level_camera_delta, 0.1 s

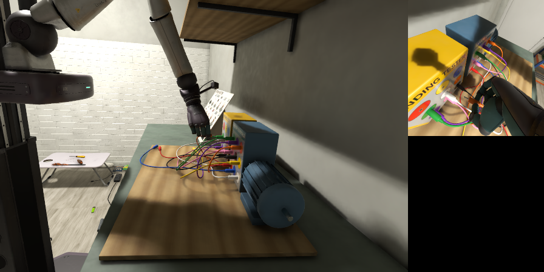R 24 227 812, 23 93 28, 25 22 -94, 0, tips 18 35 106, 19 55 108, 7 46 61, -10 44 54, -22 43 49. Base. Camera 1154, 2 26 97, 100 -6 0

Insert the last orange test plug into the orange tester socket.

R526519477502518501499t501514492i503486491m500500500r500499500l500500500 B500500500
